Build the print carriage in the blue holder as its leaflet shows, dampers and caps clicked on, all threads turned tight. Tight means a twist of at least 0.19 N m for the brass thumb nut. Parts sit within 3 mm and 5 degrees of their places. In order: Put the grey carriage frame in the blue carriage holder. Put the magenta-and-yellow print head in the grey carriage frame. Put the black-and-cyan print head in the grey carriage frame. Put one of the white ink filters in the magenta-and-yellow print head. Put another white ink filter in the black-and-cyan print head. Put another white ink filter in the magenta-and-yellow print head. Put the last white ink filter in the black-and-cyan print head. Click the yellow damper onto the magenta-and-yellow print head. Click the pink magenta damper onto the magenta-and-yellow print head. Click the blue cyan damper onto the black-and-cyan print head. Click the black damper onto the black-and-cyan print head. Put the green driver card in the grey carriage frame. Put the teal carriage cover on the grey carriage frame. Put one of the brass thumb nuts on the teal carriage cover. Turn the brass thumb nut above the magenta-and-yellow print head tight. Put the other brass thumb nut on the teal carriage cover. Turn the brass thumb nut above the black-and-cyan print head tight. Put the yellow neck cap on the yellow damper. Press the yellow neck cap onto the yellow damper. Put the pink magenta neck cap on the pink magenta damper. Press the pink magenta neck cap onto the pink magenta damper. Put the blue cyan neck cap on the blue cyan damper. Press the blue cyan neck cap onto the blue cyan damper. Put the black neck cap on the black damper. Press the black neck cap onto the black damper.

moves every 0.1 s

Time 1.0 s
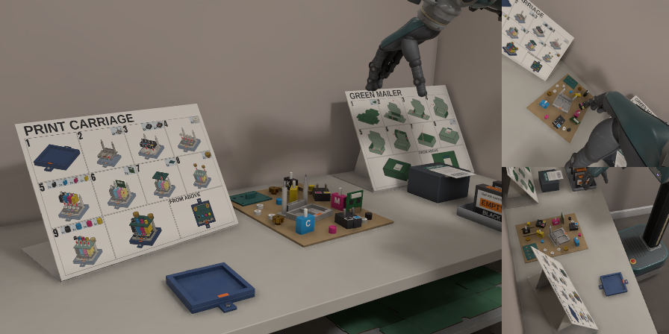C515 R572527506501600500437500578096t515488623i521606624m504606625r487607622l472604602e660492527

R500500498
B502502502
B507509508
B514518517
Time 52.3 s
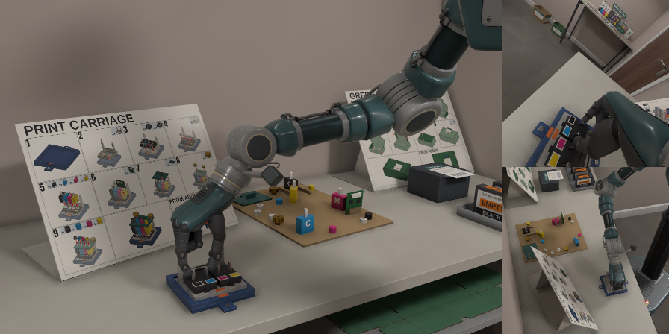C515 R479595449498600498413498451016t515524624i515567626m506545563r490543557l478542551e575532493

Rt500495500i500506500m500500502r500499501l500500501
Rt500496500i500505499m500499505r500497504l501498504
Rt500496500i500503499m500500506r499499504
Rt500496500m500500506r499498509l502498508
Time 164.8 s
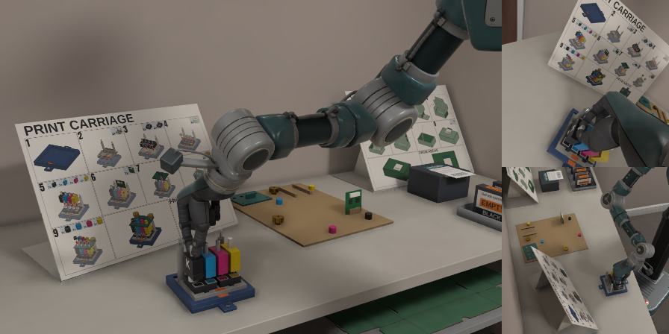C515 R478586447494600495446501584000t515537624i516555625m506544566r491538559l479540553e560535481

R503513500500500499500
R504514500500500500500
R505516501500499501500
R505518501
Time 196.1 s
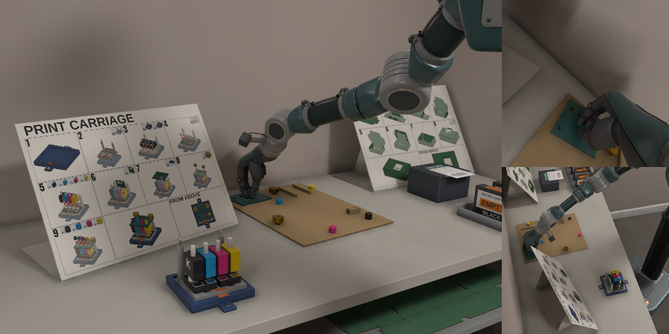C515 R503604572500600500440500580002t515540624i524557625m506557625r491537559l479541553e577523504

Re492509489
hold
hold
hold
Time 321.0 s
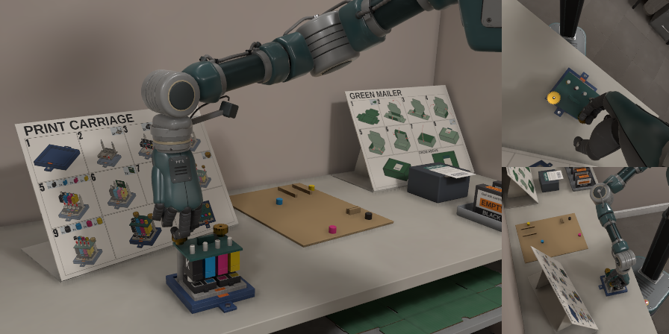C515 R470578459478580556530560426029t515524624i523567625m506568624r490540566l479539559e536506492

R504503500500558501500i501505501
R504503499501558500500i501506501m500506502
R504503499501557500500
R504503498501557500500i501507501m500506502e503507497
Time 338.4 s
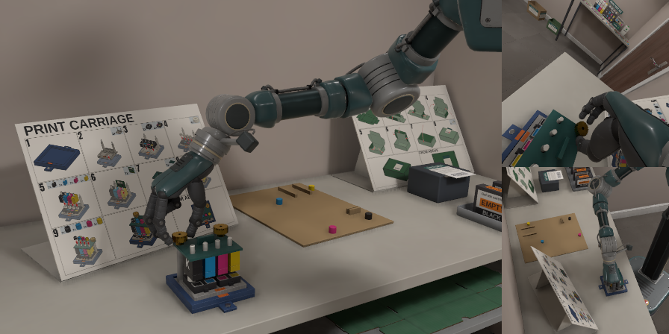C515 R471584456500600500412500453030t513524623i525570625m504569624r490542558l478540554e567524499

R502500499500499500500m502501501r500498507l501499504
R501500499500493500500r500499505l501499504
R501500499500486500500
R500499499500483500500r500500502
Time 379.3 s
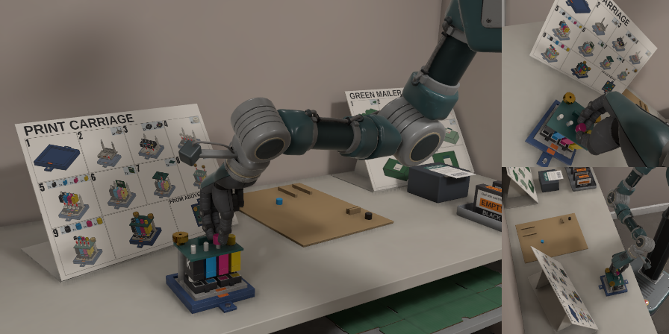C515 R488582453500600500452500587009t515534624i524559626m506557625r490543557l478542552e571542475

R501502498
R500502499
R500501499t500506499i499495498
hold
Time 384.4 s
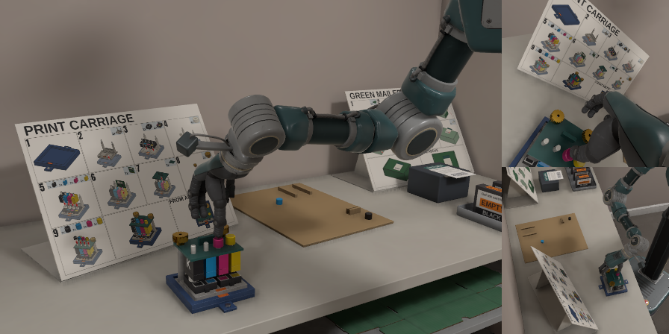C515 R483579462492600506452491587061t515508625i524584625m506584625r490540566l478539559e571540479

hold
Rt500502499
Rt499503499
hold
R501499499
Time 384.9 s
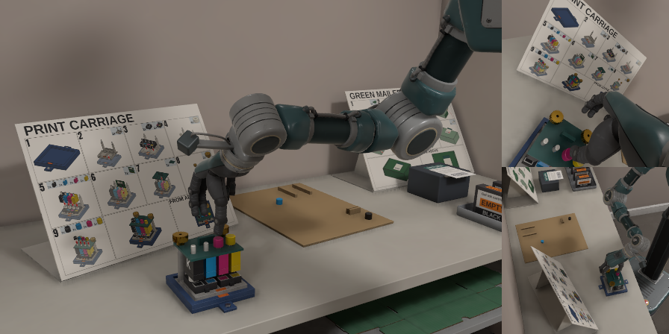C515 R483578461492599507452490587060t515509624i524584625m506584625r490540566l478539559e571540479

R502495502
R503491507e502495510
R507492520e509492518
R512497533e518491524
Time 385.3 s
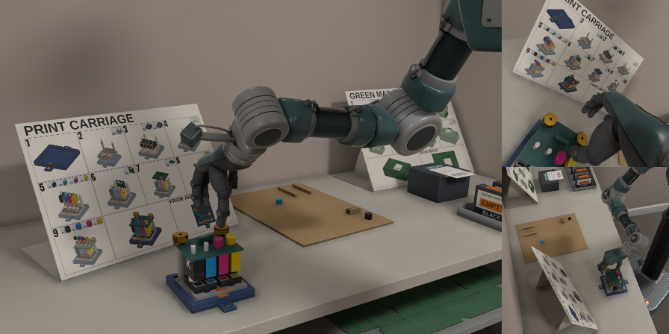C515 R485576466491599507452489587060t515509624i524584625m506584625r490540566l478539559e573538483

R516502544499500499500e526489528
R518505549e529486530
R519507552499500499500e530484530
R519509552499500498500e530482527
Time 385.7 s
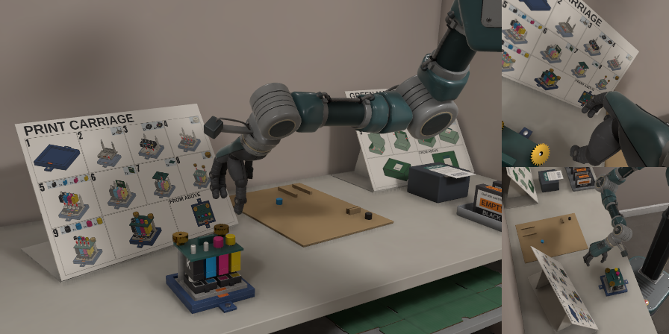C515 R492578486493600506452491587060t515509624i524584625m506584625r490540566l478539559e585533495

R518509552e528481524
R519510552500500499500e527480522
R519510552499500499500e525480521
R519509553499500499500e522479519
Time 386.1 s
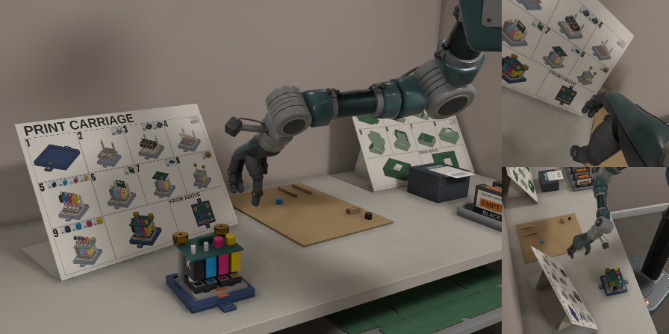C515 R501582509495600504451494587060t515509624i524584625m506584625r490540566l478539559e596525504

R518509552499500499500e519480516
R518510552e516481514
R518510552499500499500
R519510552
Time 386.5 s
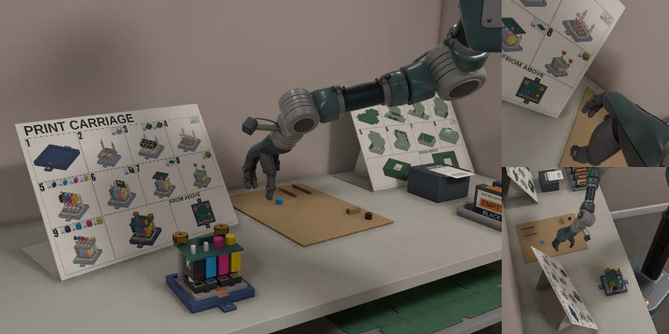C515 R509587531497600503451496587060t515509624i524584625m506584625r490540566l478539559e603517510

R519510551500500499500
R519512550500500498500
R517512548499500499500
R515513543
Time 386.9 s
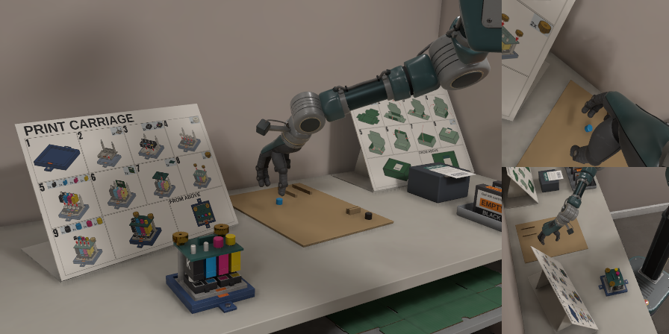C515 R517593553499600501451499587060t515509624i524584625m506584625r490540566l478539559e605512513

R513514533500500499500
R509514522
R504512511e491502499
R502510503
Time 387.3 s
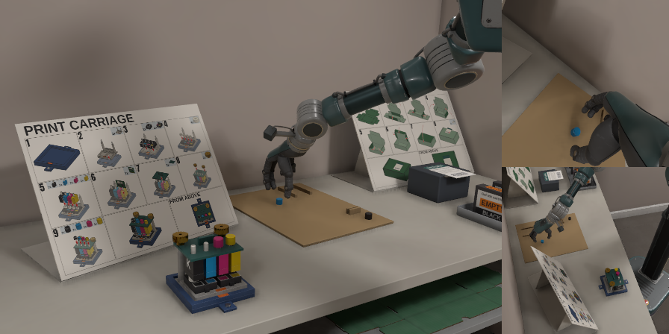C515 R521599564500600500451500587060t515509624i524584625m506584625r490540566l478539559e602513513

R501505499
hold
hold
hold
R501499498500501500500t500506500i500494500m500494500
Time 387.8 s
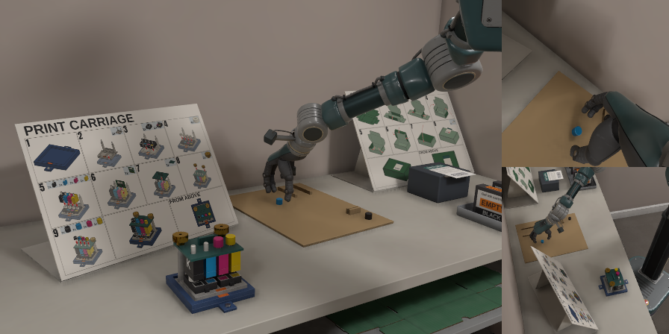C515 R521600564500600501451499587060t515509624i524584625m506584625r490540566l478539559e602513512

Rt500511500i500488500m500489500
R501499497t500512500i500488500m500488500
Rt500511500i500489500m500489500
Rt500501500i500499500m500499500
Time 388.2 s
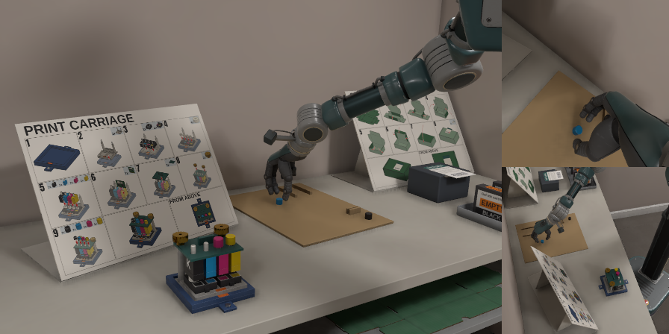C515 R521600564500600501452499588035t515522624i524571625m506572625r490540566l478539559e602513512

R501500499t500505499i500497499m500497499r500500498l501500499
Rt500501500i500498500m500498500r500500501l501500500
Rt500503500r500500501
Ri500500501m500499500r500500501
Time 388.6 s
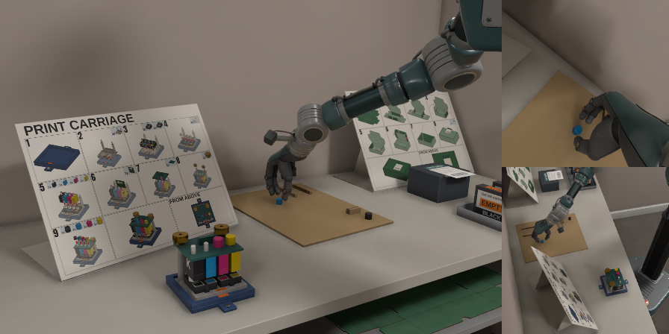C515 R521601564500600501452499588029t515525624i524568625m506569625r490540566l479539559e602514512

R500500498i500499500m500499500
R500502498t500502500m500499500
R500504499t500506499i499496499m500496499r500500498l500500499
R501505499t500501500i500499500m500499500r500500499l500499500
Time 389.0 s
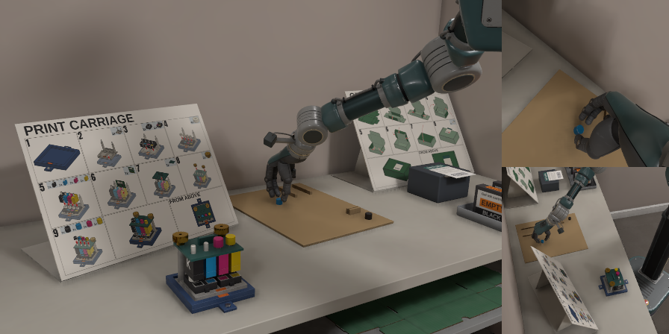C515 R521602564500600501452499587023t515528624i523566625m506566625r490540565l479539559e601514512

R501506499t500499500i500501500m500501500r500500501
R501505499r500500501l500500501
hold
R500500498
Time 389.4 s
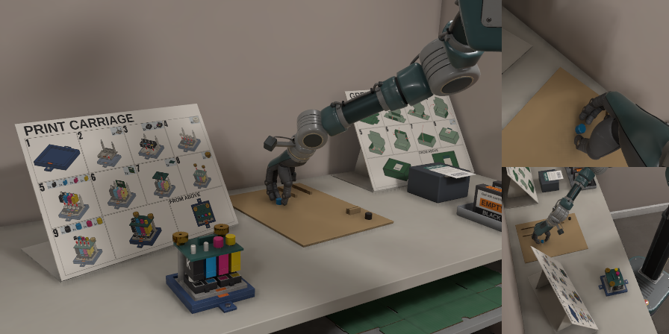C515 R521604564500600501452499587027t515526624i524568625m506568625r490540566l479539560e600515511

hold
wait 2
Rt500504500i500496500m500496500
hold
Ri500496500m500496500
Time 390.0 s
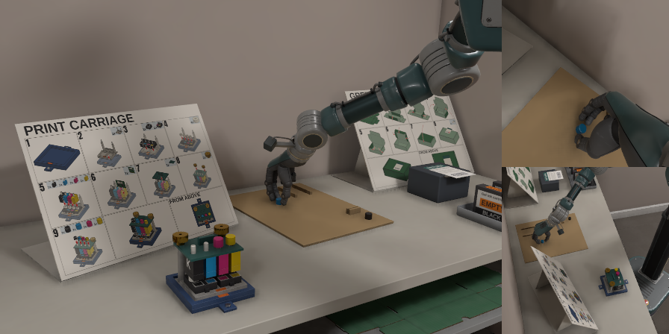C515 R521604564500600501452499588022t515529624i524565625m506565625r490540566l479539560e600516511

R501499499t500503500i500496500m500496500
Rt500503500i500496500m500496500
Ri500496500m500496500
Rt500503500i500496500m500496500
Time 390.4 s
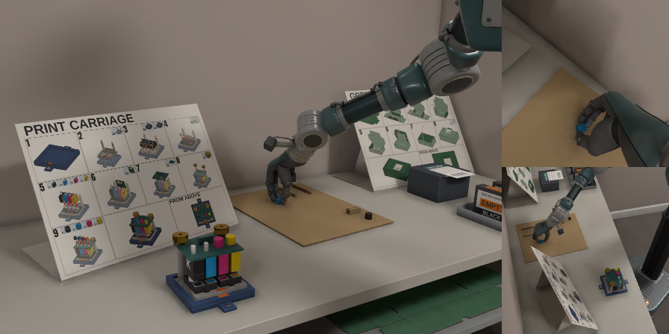C515 R521604564500600501452499588014t515532624i524561625m506560625r490540566l479539560e600515511

Rt500503500i500496500m500496500
Rt500499500i500495500m500495500
Rt500502499i500499499m500499499
Rt500507498i499498499m500499499r500500498l500500498
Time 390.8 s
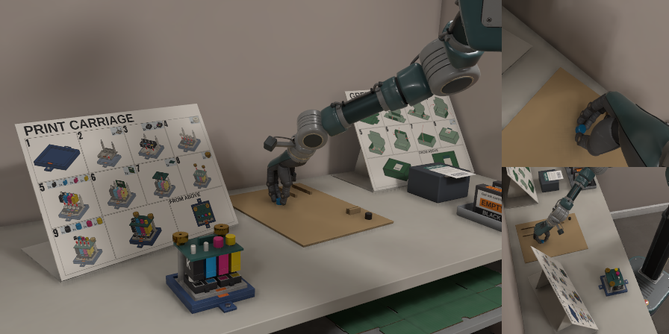C515 R521604564500600501452499588012t515531624i524557626m506557625r490540566l479539560e600515511

Rt501513496i499498498m500498498r500500497l501500497
R500496498i499496499r500500497
R500491497i499495498m500495498r500500497l501501497
R499485491t501509498i499494498r500500497
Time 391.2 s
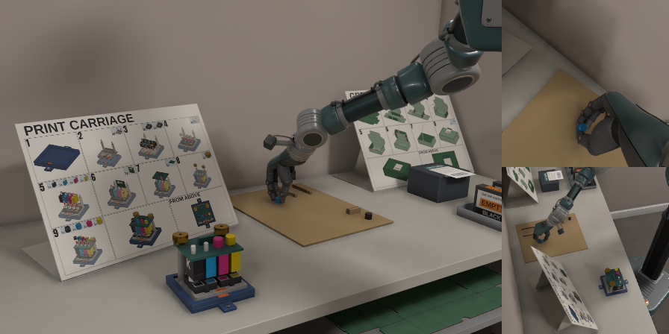C515 R521603564500600501452499587009t515534623i524559625m507558625r490540563l479539557e601515512

R495482480r500500497l500500498
R491481467r500500497l500500498
R487482457
R485483452t501510497r500501497l500501498
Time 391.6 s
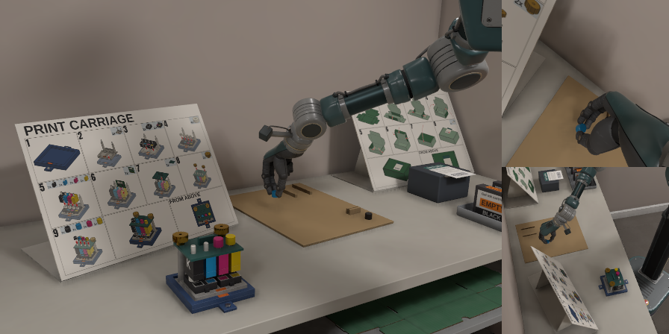C515 R517595552500600501452499588009t515534624i524559625m507558625r490540559l479540554e605514512

R485485449e499504497
R484486449e496506497
R484487448r500501499l500501498e493510494
R484488448e490513492
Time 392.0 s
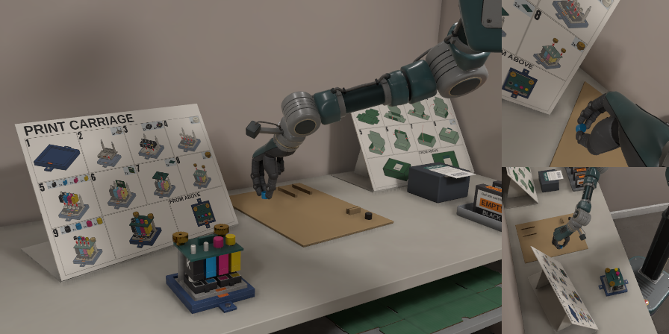C515 R510589531500600501452499588009t515534624i524559625m507558625r490541557l478541552e603517510

R485488449e488513490
R484488449r499501499e485515489
R484488448e483516487
R485488448e481517486
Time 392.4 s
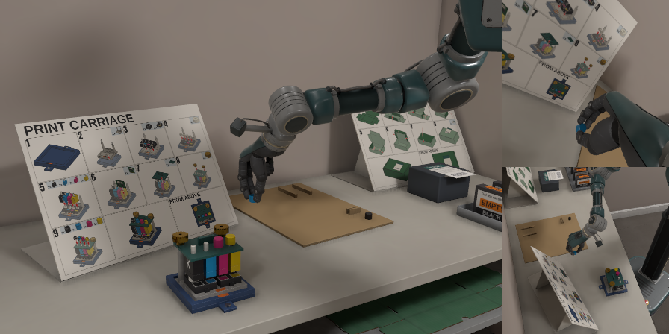C515 R503584510499600501452499588009t515534624i524559625m507558625r490542556l478541551e596524505

R485488449e479516484
R484488449e476516482
R484488448e474516480
R485489448e473516478
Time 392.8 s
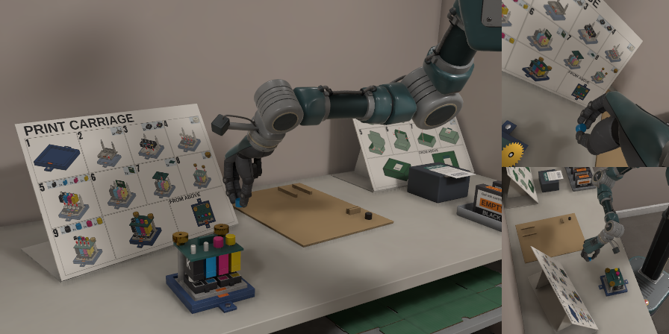C515 R496579488499600501452499588009t515534624i524559625m507558625r490542556l478542551e586531497

R485489449e472514476
R485490448e471513474
R484491448e470511472
R485495451499500500500e472510471
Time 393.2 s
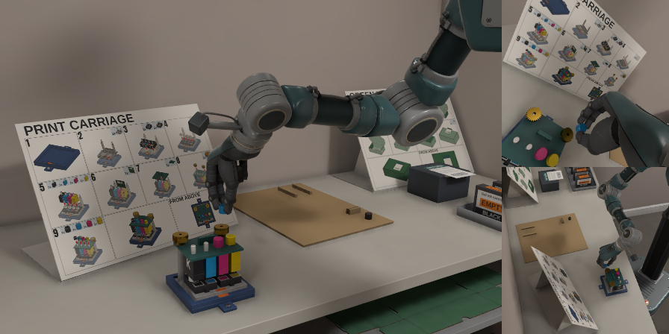C515 R488574467499600501452499588009t515534624i524559625m507558625r490542556l478542551e573536486

R486499455e476508472
R489504463e481506475
R493510473e488505481
R496513483
